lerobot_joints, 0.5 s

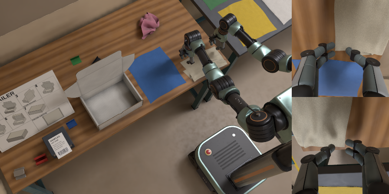R joints 42 -13 51 -8 -93 8, 617 -109 849, 0 3 -100, 100 0 0, 24, tips 0 -21 146, 12 19 147, -12 19 147. L joints 47 -13 41 -7 -88 10, 632 98 848, 0 -3 -100, -100 0 0, 24, tips 0 21 145, 12 -20 146, -12 -20 147. Torso joints 760. Base. Camera 56 866 2476, 28 -25 -93, -54 -84 6
{"right_j1.pos": 41.6, "right_j2.pos": -13.0, "right_j3.pos": 51.1, "right_j4.pos": -8.0, "right_j5.pos": -92.8, "right_j6.pos": 8.3, "right_grip.pos": 19, "right_thumb_x.pos": 0.0, "right_thumb_y.pos": -21.2, "right_thumb_z.pos": 145.6, "right_index_x.pos": 11.5, "right_index_y.pos": 19.4, "right_index_z.pos": 146.8, "right_middle_x.pos": -11.5, "right_middle_y.pos": 19.4, "right_middle_z.pos": 146.6, "left_j1.pos": 47.1, "left_j2.pos": -13.2, "left_j3.pos": 41.1, "left_j4.pos": -7.1, "left_j5.pos": -88.5, "left_j6.pos": 9.6, "left_grip.pos": 19, "left_thumb_x.pos": 0.0, "left_thumb_y.pos": 21.0, "left_thumb_z.pos": 145.3, "left_index_x.pos": 11.5, "left_index_y.pos": -20.1, "left_index_z.pos": 146.4, "left_middle_x.pos": -11.5, "left_middle_y.pos": -19.6, "left_middle_z.pos": 146.7, "t1.pos": 760.3, "forward.pos": 0.0, "left.pos": 0.0, "turn_left.pos": 0.0}

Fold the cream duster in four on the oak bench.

{"right_j1.pos": 42.6, "right_j2.pos": -12.8, "right_j3.pos": 44.3, "right_j4.pos": -8.7, "right_j5.pos": -87.3, "right_j6.pos": 9.1, "right_grip.pos": 19, "right_thumb_x.pos": 0.0, "right_thumb_y.pos": -21.4, "right_thumb_z.pos": 145.9, "right_index_x.pos": 11.5, "right_index_y.pos": 19.8, "right_index_z.pos": 146.9, "right_middle_x.pos": -11.5, "right_middle_y.pos": 20.1, "right_middle_z.pos": 146.8, "left_j1.pos": 50.1, "left_j2.pos": -13.1, "left_j3.pos": 30.7, "left_j4.pos": -7.9, "left_j5.pos": -81.5, "left_j6.pos": 11.4, "left_grip.pos": 19, "left_thumb_x.pos": 0.0, "left_thumb_y.pos": 21.3, "left_thumb_z.pos": 145.6, "left_index_x.pos": 11.5, "left_index_y.pos": -20.3, "left_index_z.pos": 146.7, "left_middle_x.pos": -11.5, "left_middle_y.pos": -20.0, "left_middle_z.pos": 146.8, "t1.pos": 760.3, "forward.pos": 0.1, "left.pos": 0.0, "turn_left.pos": 0.0}
